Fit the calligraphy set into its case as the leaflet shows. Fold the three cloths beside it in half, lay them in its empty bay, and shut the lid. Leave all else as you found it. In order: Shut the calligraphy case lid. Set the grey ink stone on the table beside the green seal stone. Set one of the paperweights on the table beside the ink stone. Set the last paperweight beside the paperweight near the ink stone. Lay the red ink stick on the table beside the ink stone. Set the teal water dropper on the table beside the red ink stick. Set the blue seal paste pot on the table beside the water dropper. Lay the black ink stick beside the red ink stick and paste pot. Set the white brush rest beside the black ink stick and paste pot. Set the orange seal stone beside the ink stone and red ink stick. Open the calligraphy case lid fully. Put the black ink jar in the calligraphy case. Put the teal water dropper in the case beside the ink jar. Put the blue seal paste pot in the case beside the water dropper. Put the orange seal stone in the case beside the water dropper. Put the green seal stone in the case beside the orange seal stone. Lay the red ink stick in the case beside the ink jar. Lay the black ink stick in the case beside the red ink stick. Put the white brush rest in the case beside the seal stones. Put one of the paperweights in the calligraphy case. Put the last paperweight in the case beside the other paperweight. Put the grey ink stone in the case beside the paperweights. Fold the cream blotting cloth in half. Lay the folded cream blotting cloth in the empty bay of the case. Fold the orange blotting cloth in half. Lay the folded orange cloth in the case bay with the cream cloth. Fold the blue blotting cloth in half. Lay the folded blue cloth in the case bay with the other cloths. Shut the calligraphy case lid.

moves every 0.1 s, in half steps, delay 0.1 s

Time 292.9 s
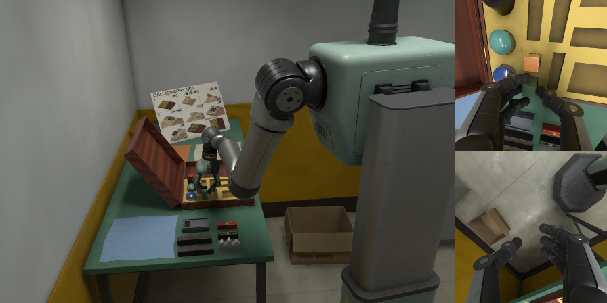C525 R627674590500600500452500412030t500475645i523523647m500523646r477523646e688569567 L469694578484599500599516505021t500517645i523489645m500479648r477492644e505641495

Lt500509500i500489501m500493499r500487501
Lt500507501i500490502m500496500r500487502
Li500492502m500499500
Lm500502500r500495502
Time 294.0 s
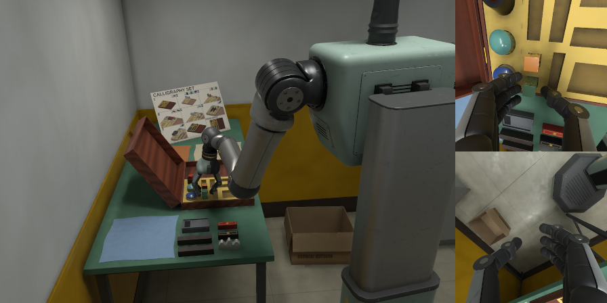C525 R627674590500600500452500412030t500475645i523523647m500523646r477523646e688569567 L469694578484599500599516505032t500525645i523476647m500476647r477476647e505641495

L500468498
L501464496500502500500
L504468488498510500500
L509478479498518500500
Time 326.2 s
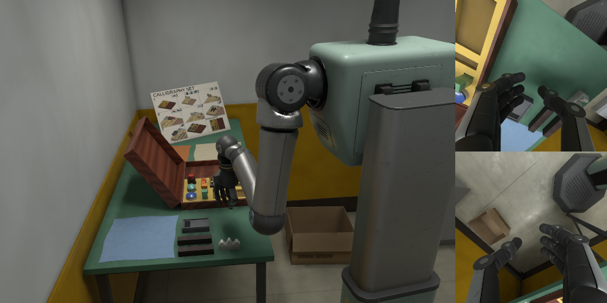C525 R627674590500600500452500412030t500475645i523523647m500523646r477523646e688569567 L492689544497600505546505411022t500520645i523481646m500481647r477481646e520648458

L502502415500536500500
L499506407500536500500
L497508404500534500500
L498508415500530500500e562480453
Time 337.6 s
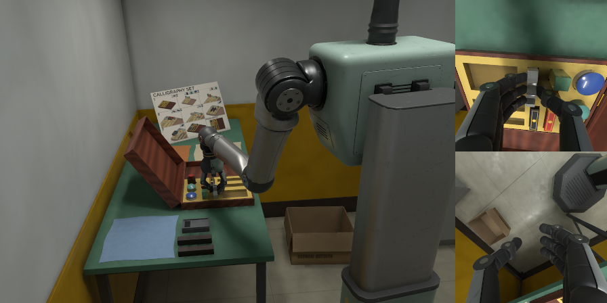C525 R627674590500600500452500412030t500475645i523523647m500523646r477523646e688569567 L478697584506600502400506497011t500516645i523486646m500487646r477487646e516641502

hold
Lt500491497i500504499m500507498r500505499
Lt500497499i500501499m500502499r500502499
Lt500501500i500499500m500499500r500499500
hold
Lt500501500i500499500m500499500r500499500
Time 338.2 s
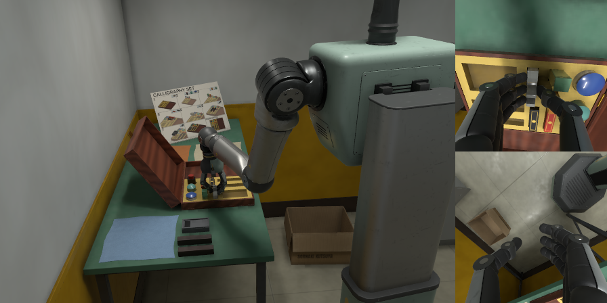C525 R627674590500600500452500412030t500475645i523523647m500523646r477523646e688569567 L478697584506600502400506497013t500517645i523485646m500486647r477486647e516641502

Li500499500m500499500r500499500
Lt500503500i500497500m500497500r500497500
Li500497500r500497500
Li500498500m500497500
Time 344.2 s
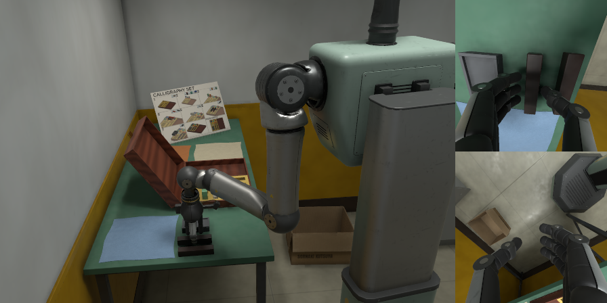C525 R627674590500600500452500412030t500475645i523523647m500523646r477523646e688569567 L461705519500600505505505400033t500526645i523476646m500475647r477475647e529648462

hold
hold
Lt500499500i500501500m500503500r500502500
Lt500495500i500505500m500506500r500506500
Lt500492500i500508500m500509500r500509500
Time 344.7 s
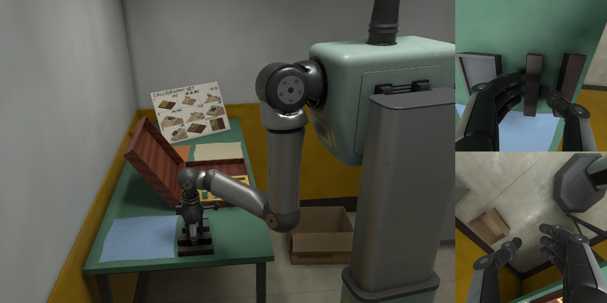C525 R627674590500600500452500412030t500475645i523523647m500523646r477523646e688569567 L461705519500600505505505400031t500525645i523476646m500477647r477476647e529648463

Lt500489500i500510500m500511500r500511500
Lt500493500i500507500m500506499r500506499
Lt500499499i500500499m500502499r500501499
Lt500492497i500503499m500505498r500504498
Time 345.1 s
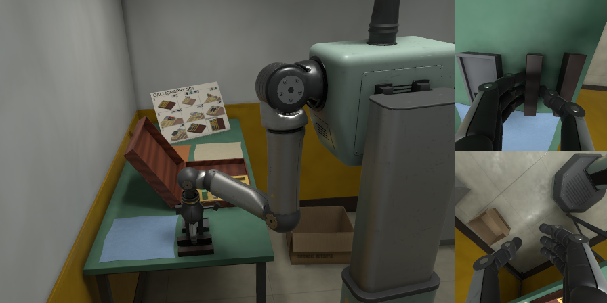C525 R627674590500600500452500412030t500475645i523523647m500523646r477523646e688569567 L461705519500600505505505400021t500521646i523483647m500483647r477483647e529648462

Lt500484493i500506497m500509497r500508497
Lt500479491i500510497m500511496r500511496
hold
Lt500481492m500512496
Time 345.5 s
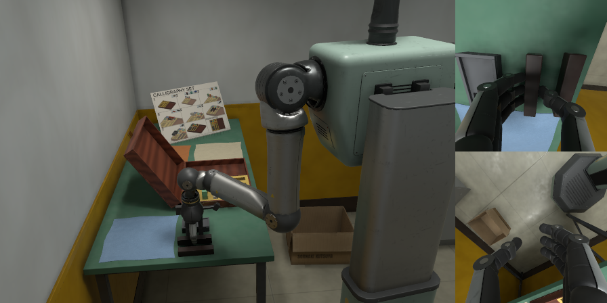C525 R627674590500600500452500412030t500475645i523523647m500523646r477523646e688569567 L461705519500600505505505400019t500519645i523483646m500483647r477483647e529648463

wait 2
L498490498
L498478498
L500468498
L502458500
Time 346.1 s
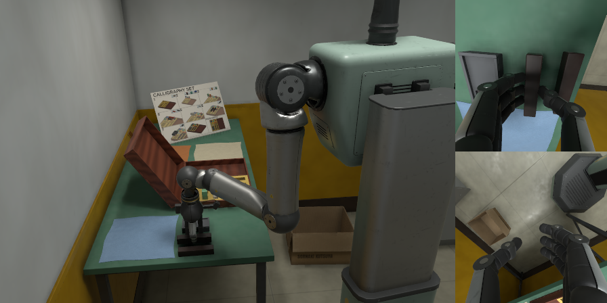C525 R627674590500600500452500412030t500475645i523523647m500523646r477523646e688569567 L461702519500600505505505400019t500519645i523483646m500483647r477483647e527648460

L505448505
L516444513
L533460534e464496484
L550482553e472498499
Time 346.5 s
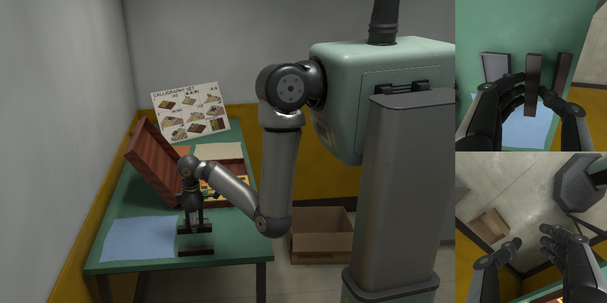C525 R627674590500600500452500412030t500475645i523523647m500523646r477523646e688569567 L463693520499600505505505400019t500519645i523483646m500483647r477483647e522647455

L561494561e480498511
L562494565e481500517
L562496565502502500500e482500525
L561496563
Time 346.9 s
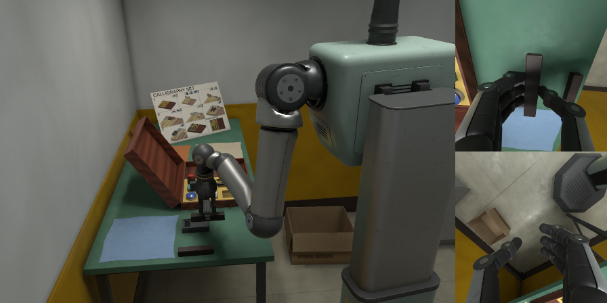C525 R627674590500600500452500412030t500475645i523523647m500523646r477523646e688569567 L475690533499600504505504400019t500519645i523483646m500483647r477483647e516647456

L561494563
L562494565
L564494565
L562494565
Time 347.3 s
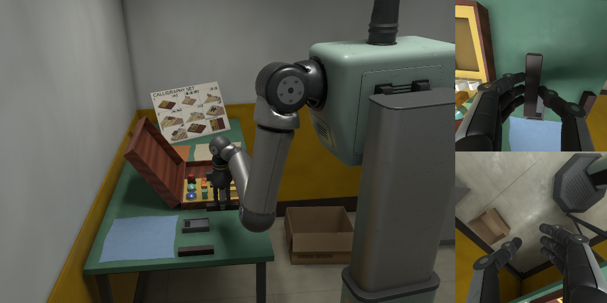C525 R627674590500600500452500412030t500475645i523523647m500523646r477523646e688569567 L490690550499600505504505400019t500519645i523483646m500483647r477483647e512647466

L552494567
L541496572
L523498581
L508498588
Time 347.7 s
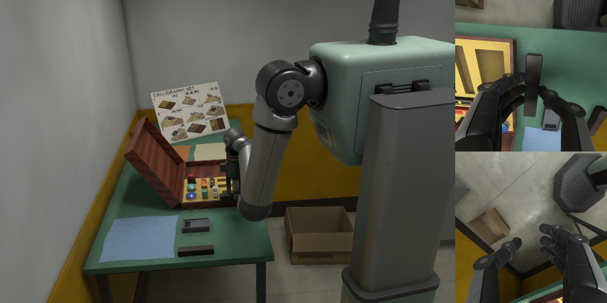C525 R627674590500600500452500412030t500475645i523523647m500523646r477523646e688569567 L500689565499600505504505400019t500519645i523483646m500483647r477483647e513646480

L500498589
L498498589502502500500
L496500585
L494502584
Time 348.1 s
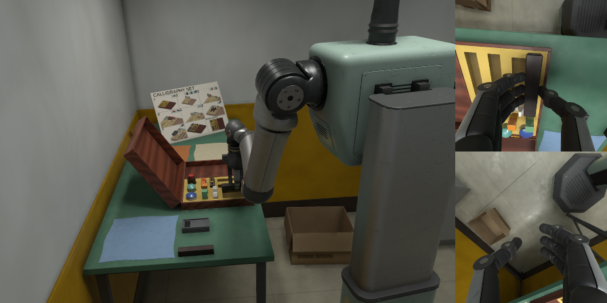C525 R627674590500600500452500412030t500475645i523523647m500523646r477523646e688569567 L500689583499600505504505400019t500519645i523483646m500483647r477483647e516643495

L487510569
L481516554
L483518530
L488516512
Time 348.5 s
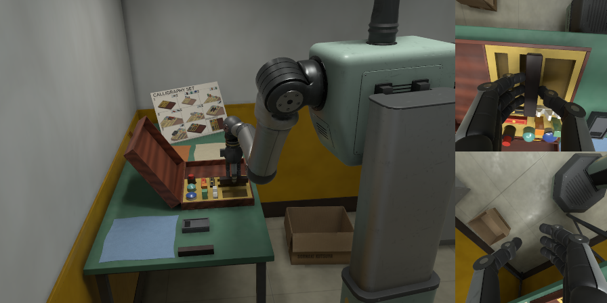C525 R627674590500600500452500412030t500475645i523523647m500523646r477523646e688569567 L498692599499600505503505400018t500519645i523483646m500483647r477483647e520637511

L495512503
L498508500
L498504498
L498504498
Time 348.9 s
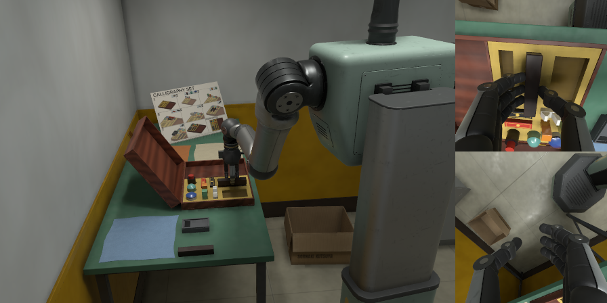C525 R627674590500600500452500412030t500475645i523523647m500523646r477523646e688569567 L497695602499600505503505400018t500519645i523483646m500483647r477483647e521636513

hold
L498498498
hold
hold
hold
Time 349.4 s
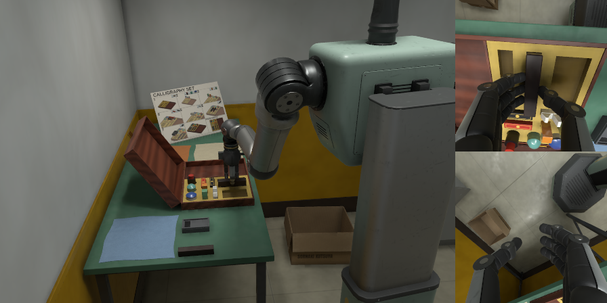C525 R627674590500600500452500412030t500475645i523523647m500523646r477523646e688569567 L496696602499600505503505400018t500519645i523483646m500483647r477483647e521636513

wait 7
L500500498500498500500i500510496r500510497
L500504498
L500504498
L500504498
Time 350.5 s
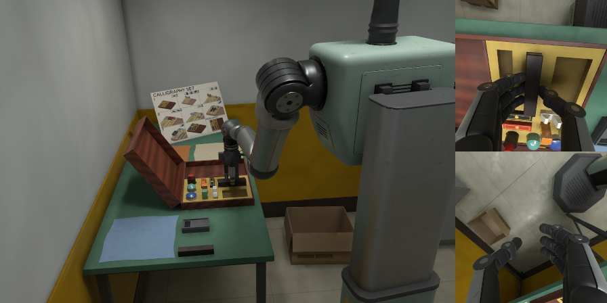C525 R627674590500600500452500412030t500475645i523523647m500523646r477523646e688569567 L496697602499600505504505400018t500520645i523483646m500483647r477483647e521635513

L498506498
L498504498
L500502498
hold
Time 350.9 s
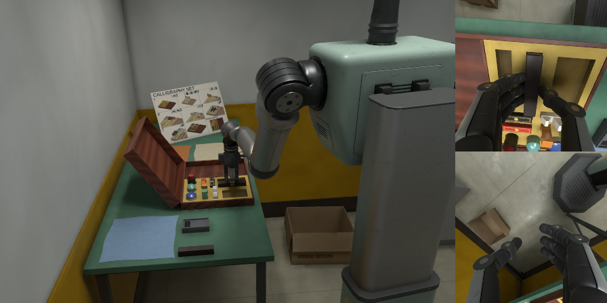C525 R627674590500600500452500412030t500475645i523523647m500523646r477523646e688569567 L496698602499600505504505400018t500520645i523483646m500483647r477483647e522635513

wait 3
Lt500486495i500507498m500509497r500508498
Lt500495498i500503499m500503499r500503499
Lt500501500i500499500m500499500r500499500
hold
Li500499500m500499500r500499500
Lt500501500i500499500m500499500r500499500
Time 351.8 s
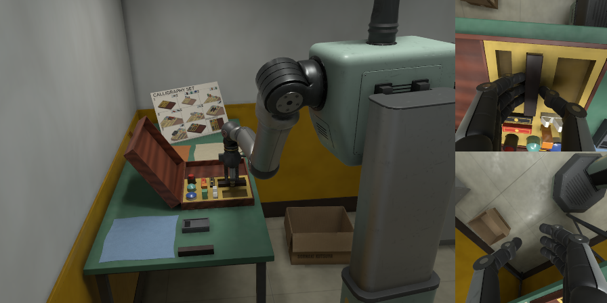C525 R627674590500600500452500412030t500475645i523523647m500523646r477523646e688569567 L496698602499600505504505400022t500522645i523482646m500482647r477482647e522635513

Lt500503500i500497500m500497500r500497500
Lt500505500i500496500m500494500r500495500
Lt500504500
Lt500501500m500497499
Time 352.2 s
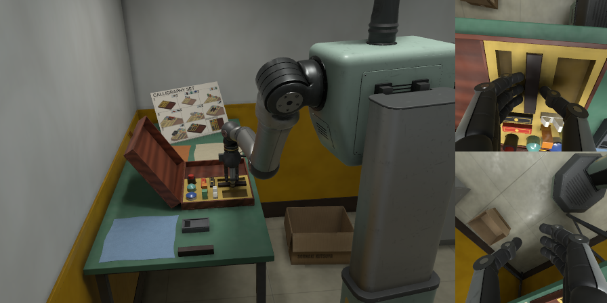C525 R627674590500600500452500412030t500475645i523523647m500523646r477523646e688569567 L497698602499600505504505400029t500525645i523479647m500478647r477478647e522635513

Lr500499499
Li500499500
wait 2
L498490498t500501500i500499500m500499500r500499500
L499478496
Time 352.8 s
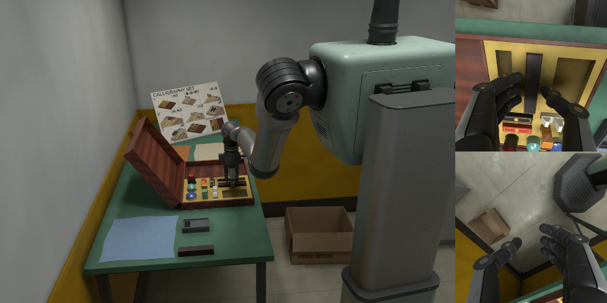C525 R627674590500600500452500412030t500475645i523523647m500523646r477523646e688569567 L496697602499600505504505400032t500525645i523477647m500476646r477477646e522635513

L499470494i500499500
L498468486
L494474463
L492484436
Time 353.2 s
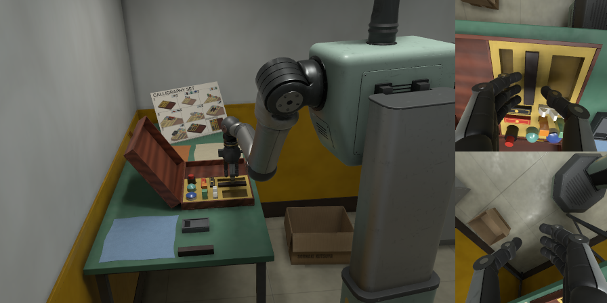C525 R627674590500600500452500412030t500475645i523523647m500523646r477523646e688569567 L496691598499600505504505400033t500526645i523476647m500475646r477476646e519638509

L490490413
L488496401500498498500e479530420
L487498393
L487498395498498498500
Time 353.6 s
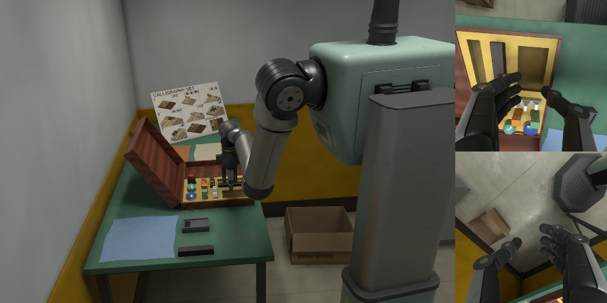C525 R627674590500600500452500412030t500475645i523523647m500523646r477523646e688569567 L494690581499600506505506400033t500526645i523476647m500475646r477476646e516643496

L478500397
L467502403
L457504402
L455506404
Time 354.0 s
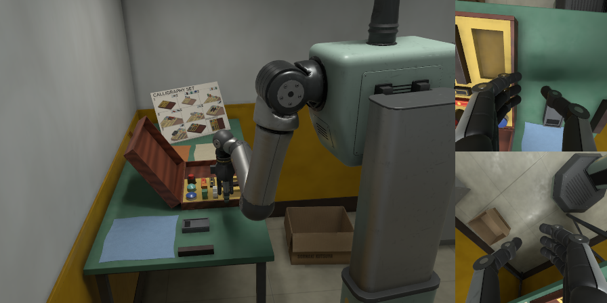C525 R627674590500600500452500412030t500475645i523523647m500523646r477523646e688569567 L487690556500600506506506400033t500526645i523476647m500475646r477476646e514647471

L455506405
L455504405
L455504405
L455506404e522496451
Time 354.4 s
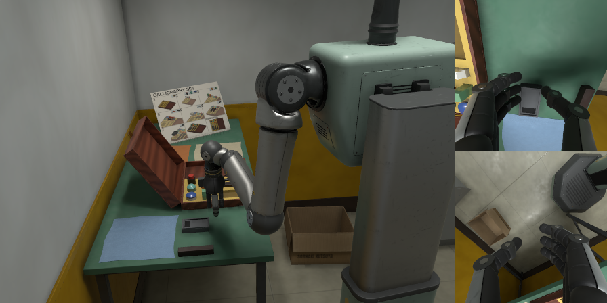C525 R627674590500600500452500412030t500475645i523523647m500523646r477523646e688569567 L479691538500600506506506400033t500526645i523476647m500475646r477476646e517648460

L453506403
L454504407
L458506410
L461508417
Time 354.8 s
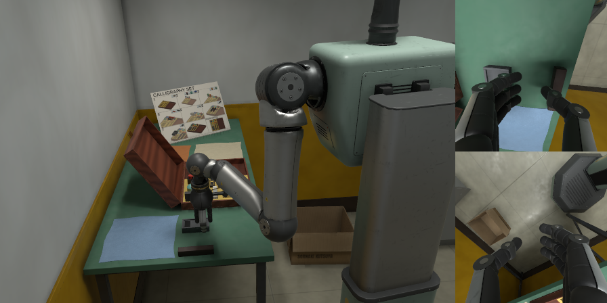C525 R627674590500600500452500412030t500475645i523523647m500523646r477523646e688569567 L469693517500600506505506400033t500526645i523476647m500475646r477476646e525647451

L470512436
L482516461
L491514478
L494510487
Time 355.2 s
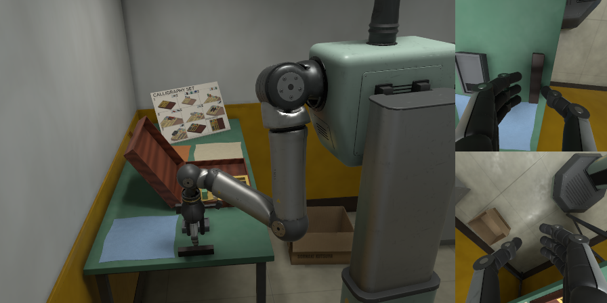C525 R627674590500600500452500412030t500475645i523523647m500523646r477523646e688569567 L464696505500600506506506400033t500526645i523476647m500475646r477476646e532647451

L497508491
L499506494
hold
hold
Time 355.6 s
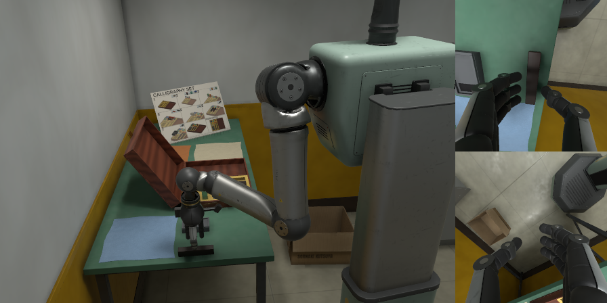C525 R627674590500600500452500412030t500475645i523523647m500523646r477523646e688569567 L463697504500600505505505400033t500526645i523476647m500475646r477476646e534647452

hold
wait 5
L500508498
L500518498
L500526500
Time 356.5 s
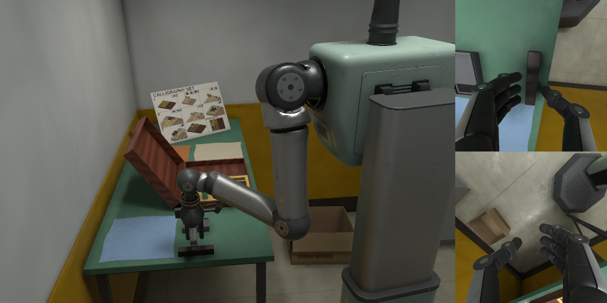C525 R627674590500600500452500412030t500475645i523523647m500523646r477523646e688569567 L463699504500600505506505400033t500526645i523476647m500475646r477476646e534647452

L502528500
L502522498
L500516498
L500512498
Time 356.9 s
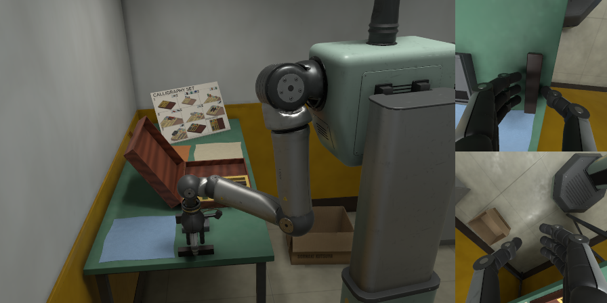C525 R627674590500600500452500412030t500475645i523523647m500523646r477523646e688569567 L463705504500600505506505400033t500526645i523476647m500475646r477476646e538647458

L498506498
hold
L500500498
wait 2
Lt500498500i500502500m500501500r500501500
Lt500494500i500506500m500505500r500505500
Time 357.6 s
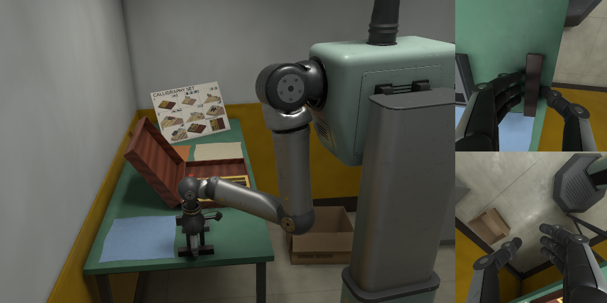C525 R627674590500600500452500412030t500475645i523523647m500523646r477523646e688569567 L463706504500600505505505400033t500526645i523476647m500475646r477476646e538647458

Lt500491500i500509500m500508500r500508500
Lt500489500i500511500m500511500r500510500
Lt500499500i500505500m500507500r500505500
Lt500498499i500502499m500500499r500501500
